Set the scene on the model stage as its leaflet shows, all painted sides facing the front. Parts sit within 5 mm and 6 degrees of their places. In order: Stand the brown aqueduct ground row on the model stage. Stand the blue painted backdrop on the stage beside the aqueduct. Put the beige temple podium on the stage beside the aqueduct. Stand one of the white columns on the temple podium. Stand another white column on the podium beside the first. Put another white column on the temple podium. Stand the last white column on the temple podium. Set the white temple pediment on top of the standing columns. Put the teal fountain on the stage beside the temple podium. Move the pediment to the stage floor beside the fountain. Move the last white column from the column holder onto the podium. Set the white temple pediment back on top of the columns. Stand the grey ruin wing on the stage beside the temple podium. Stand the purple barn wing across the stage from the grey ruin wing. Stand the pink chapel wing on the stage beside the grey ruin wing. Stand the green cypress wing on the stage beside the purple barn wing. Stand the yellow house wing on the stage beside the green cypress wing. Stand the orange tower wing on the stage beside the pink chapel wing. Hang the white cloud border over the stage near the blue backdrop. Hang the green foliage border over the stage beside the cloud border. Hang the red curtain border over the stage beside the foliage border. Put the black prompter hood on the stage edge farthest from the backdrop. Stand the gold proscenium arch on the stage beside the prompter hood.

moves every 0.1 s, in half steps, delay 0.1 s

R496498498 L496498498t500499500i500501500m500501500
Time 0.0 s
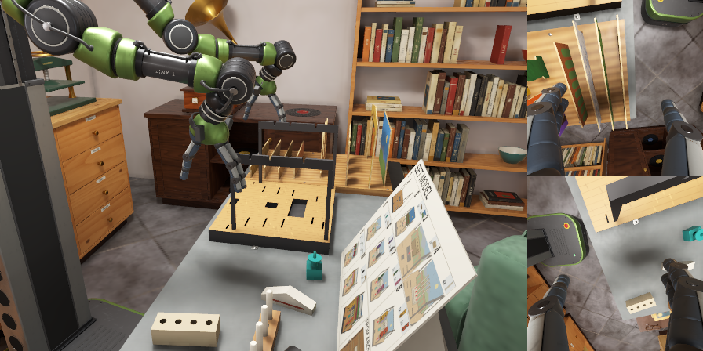C522 R474587453500600500592500460126t500425646i512574647m488574647e407505447 L503587598500600500408500540126t500575645i512426647m488426647e438515566

R496502496502496498500 L496498496500504500500t500491500i500509500m500509500
R495510490502492496500 L494500492500508500500t500488500i500512500m500512500
R491522480503484490500 L491502486500518500500t500489500i500511500m500511500
R486534471505476486500 L487504479500528500500t500489500i500511500m500511500
R480540461507468482500 L482508471500538500500t500489500i500511500m500511500
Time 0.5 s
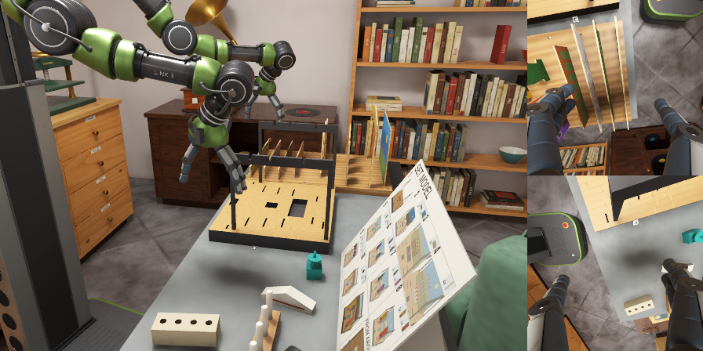C522 R474590452503600501594497465126t500425646i512574647m488574647e405508446 L503588597500600500411500546107t500563646i512439647m488439647e436517564

R476542455507462480500 L478508465500544500500t500489500i500511500m500511500
R469538452507460478500 L476508463500546500500t500489500i500511500m500511500
R463534452505458478500 L474506461500548500500t500489500i500511500m500511500
R455526450505458478500 L474506461500548500500t500489500i500511500m500511500
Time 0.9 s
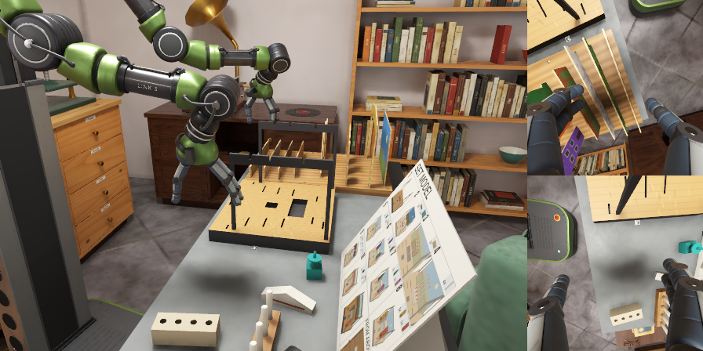C522 R471597444514599508598487486126t500425646i512574647m488574647e395516443 L500589591499600500426500567080t500549646i512452647m488452647e428522559

R449518451503456478500 L474504459500548500500t500489500i500511500m500511500
R443506447503456480500 L474504459500546502500t500489500i500512500m500512500
R435498447501456480500 L472502457500546502500t500488500i500512500m500512500
R427488446501456482500 L472504457500548502500t500488500i500512500m500512500
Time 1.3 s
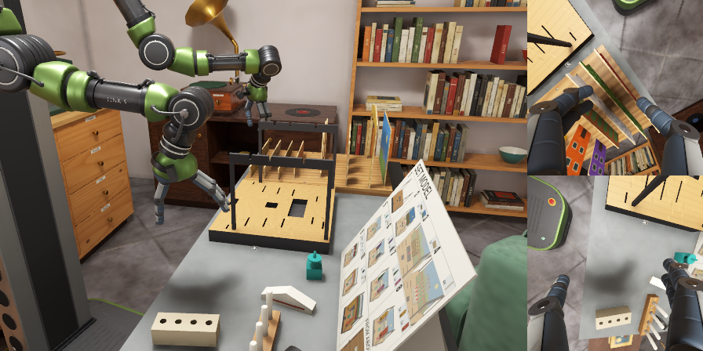C522 R463600436524596515596475512126t500425646i512574647m488574647e380525441 L496591584499600500447499585053t500536646i512465647m488465647e419527555

R419480444501456484500 L470502458500548502500t500487500i500513500m500513500
R413470442501456484500 L470502458498548502500t500495499i500504499m500504499
R405462441501454486500 L472502457498546502500t500485495i500512497m500512497
R399454441501454488500 L472502457498546500500t500496499i500503499m500503499
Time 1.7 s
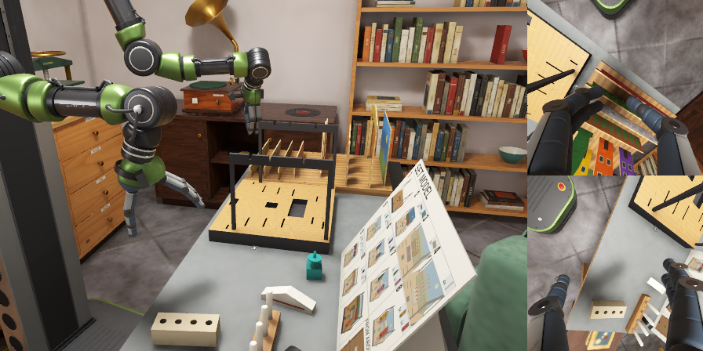C522 R449596426528593523587465536126t500425646i512574647m488574647e363531441 L491591577497600500474499597030t500524645i512477646m488477646e410531551

R393446440501454490500 L472502457498548500500t500487496i500510497m500510497
R391440440501456490500 L472502457498548500500t500504502i500498501m500498501
R389436440503456490500 L472502457498548502500t500495499i500504500m500504500
R389436442503456490500 L472502457498546502500t500507503i500496502m500496502
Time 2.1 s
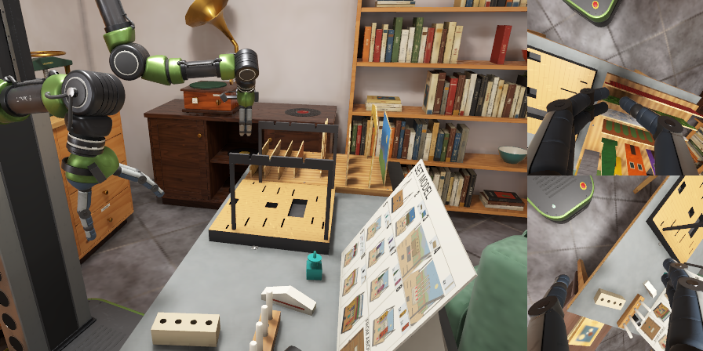C522 R431586416527591532571459557126t500425646i512574647m488574647e348534443 L486592570496600500502500600016t500516644i512483645m488483645e401533549

R389436442501456490500 L470502456498548502500
R391440442501456488500 L470502456498548502500i500497501m500497501
R393442442501456486500 L472502457496548502500
R393444442501456482500 L472502457496546502500
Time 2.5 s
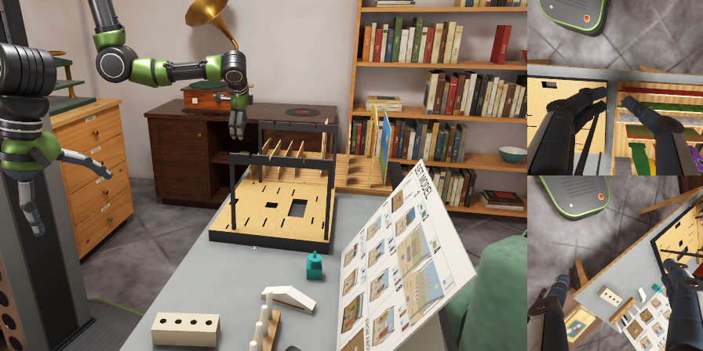C522 R412576406524588540551453572126t500425646i512574647m488574647e339535448 L482592562495600500530501595023t500521646i512481646m488481646e392534548

R395446443499456480500 L472502457496546502500
R397448445499456480500 L470502458496548500500
R399450447499458480500 L472502459496548500500
R405452451499460480500 L470502458496548502500
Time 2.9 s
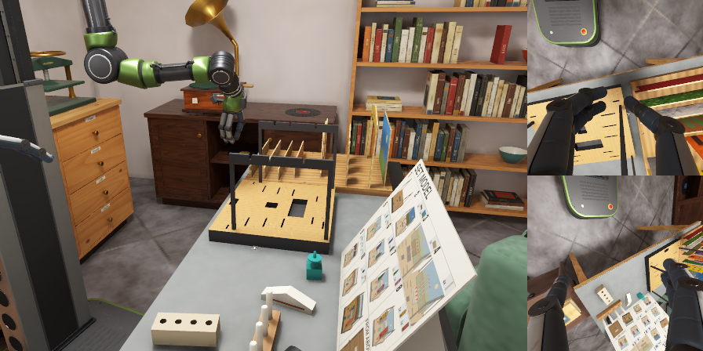C522 R394566396523585546525449582126t500425646i512574647m488574647e336534451 L477593555493600500556504583023t500521646i512480646m488480646e384535549

R416458456499466482500 L472502457496546502500
R434468465499472486500 L472502457496546502500
R453476474499480490500 L472504459496546502500
R471486485500488494500 L474502463496544500500
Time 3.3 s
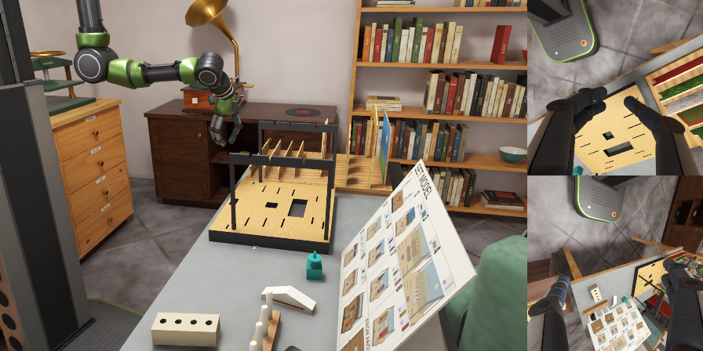C522 R381559389523583551503447585126t500425646i512574647m488574647e338535450 L472593547492600500576506564023t500521646i512480646m488480646e377534550

L476502467496538500500
L481500475496530500500
L485500483496520502500
R498498502 L491500490498512500500
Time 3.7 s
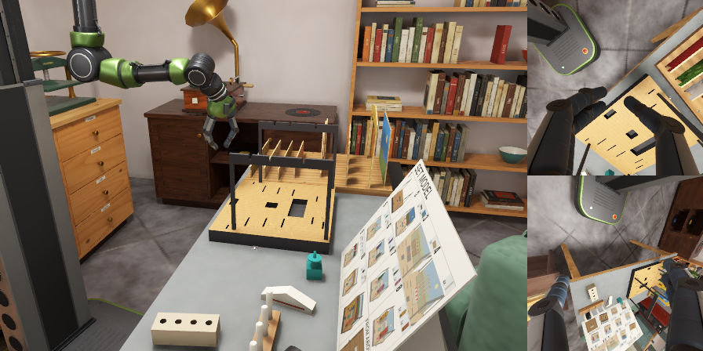C522 R378558388522583551499447585126t500425646i512574647m488574647e338535449 L469594542492600501589507546023t500521646i512480646m488480646e373534551

hold
hold
hold
hold
hold
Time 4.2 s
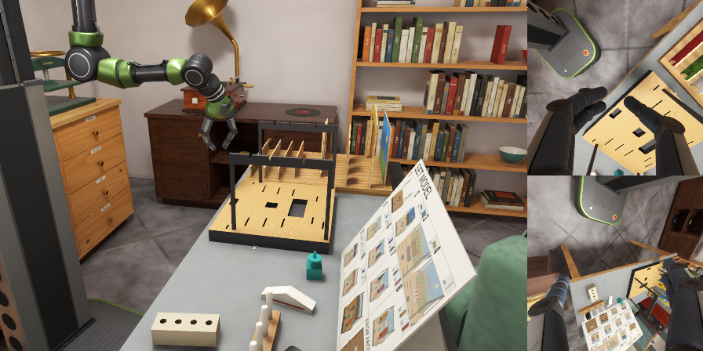C522 R378558388522583551499447585126t500425646i512574647m488574647e338535449 L468594541492600500590508543023t500521646i512480646m488480646e373534551

R496498502 L496498502
hold
L496498502
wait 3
B501502501
B504508502
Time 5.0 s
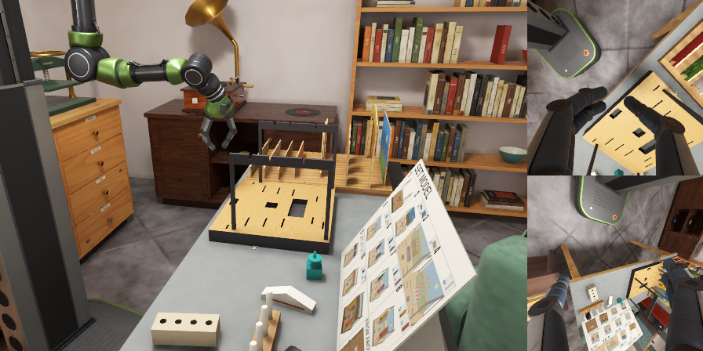C522 R378558388522583552499447585126t500425646i512574647m488574647e339535450 L468594541492600500590507543023t500521646i512480646m488480646e372534551

B509517505
R502498506 B513527508
B517535510
B521543512
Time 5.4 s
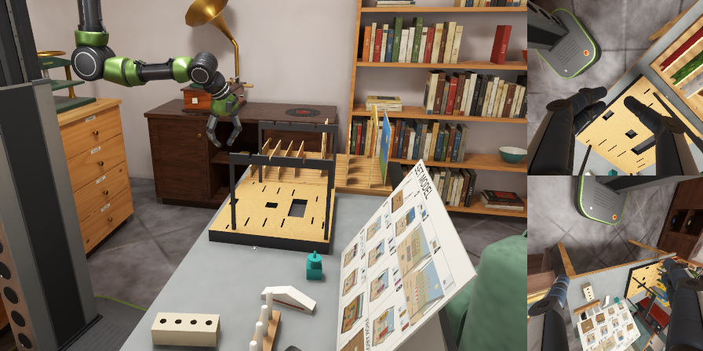C522 R388558395522583552497447585126t500425646i512574647m488574647e348535457 L475593550492600500589507544023t500521646i512480646m488480646e380534559

B525549514
B527555516
B528559518
B530563519
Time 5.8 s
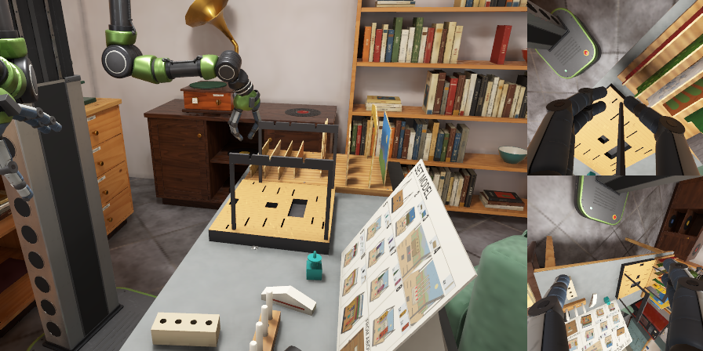C522 R412558414519583553493447585126t500425646i512574647m488574647e369535473 L492594572492600500587507548023t500521646i512480646m488480646e396534576

B531565519
B532566519
B532565519
B531564519
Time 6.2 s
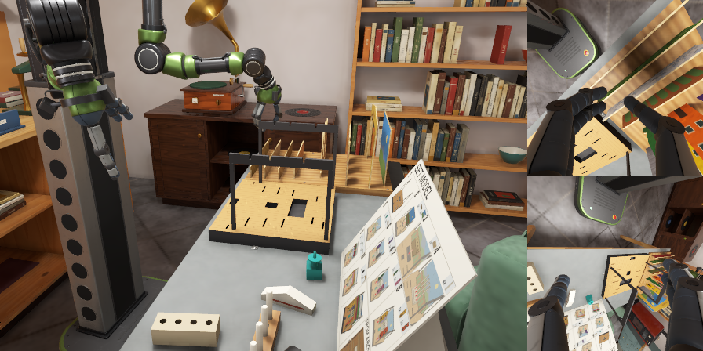C522 R440558438516583554489447584126t500425646i512574647m488574647e393535494 L511594600492600499584508553023t500521646i512480646m488480646e414534599

B530561518
B528557517
B525551515
B522545513
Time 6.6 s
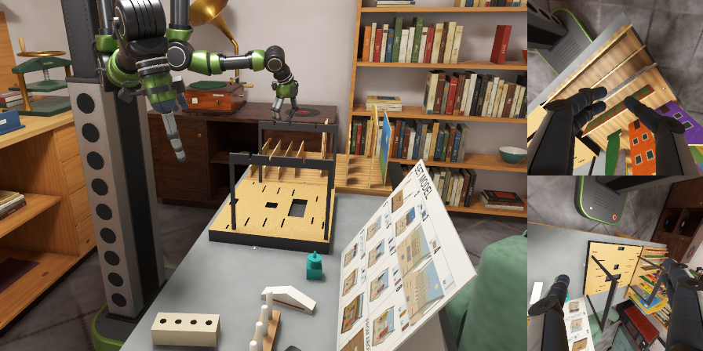C522 R463558460513583554485448584126t500425646i512574647m488574647e413535514 L526594626491600499582508557023t500521646i512480646m488480646e430534620

B519538511
B515530509
B510522507
B506513504
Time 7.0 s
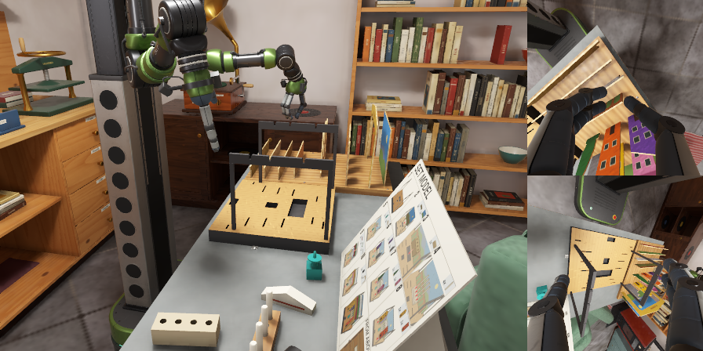C522 R476558473512583555482448583126t500425646i512574647m488574647e424535525 L534594640491600498580508559023t500521646i512480646m488480646e437534631

hold
hold
hold
hold
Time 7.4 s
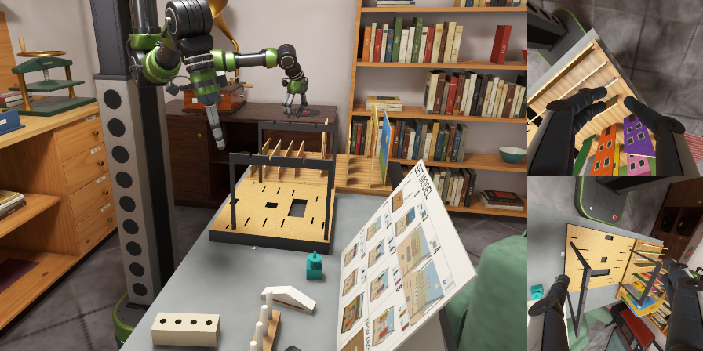C522 R476558473512583555482447583126t500425646i512574647m488574647e425535526 L534594641492600499580507560023t500521646i512480646m488480646e438534633

hold
hold
hold
hold
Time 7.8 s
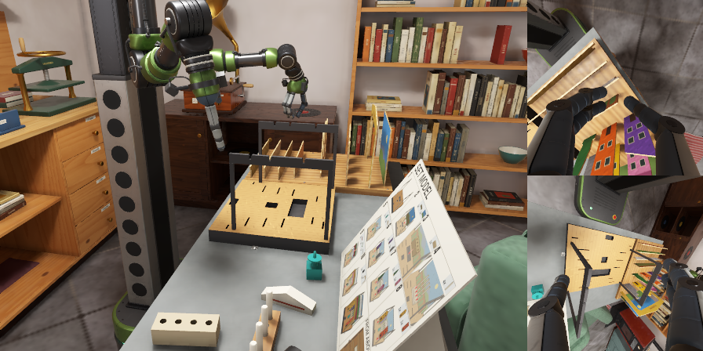C522 R476558474512583555482447583126t500425646i512574647m488574647e425535526 L534594641492600499580508560023t500521646i512480646m488480646e438534632

hold
hold
hold
hold
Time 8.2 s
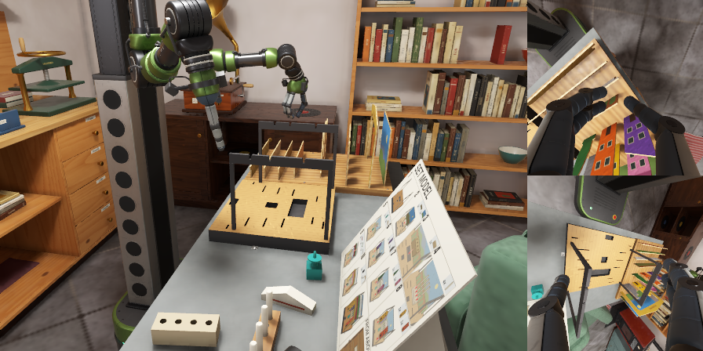C522 R476558474512583555482447583126t500425646i512574647m488574647e425535526 L534594641492600499580508560023t500521646i512480646m488480646e438534632

L499504490500506500500
L500508476500512500500
L501516454500524502500
L501524436498532502500
